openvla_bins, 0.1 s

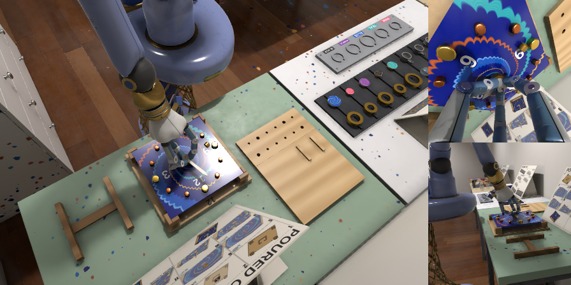R -78 37 727, 31 70 64, 68 31 -66, 10, tips 0 -10 144, 11 8 146, -12 8 146. Base. Camera 715, 1 -50 -86

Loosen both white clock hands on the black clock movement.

128 128 127 125 131 126 57 128 128 128 128 128 128 128 128 128 128 128 128
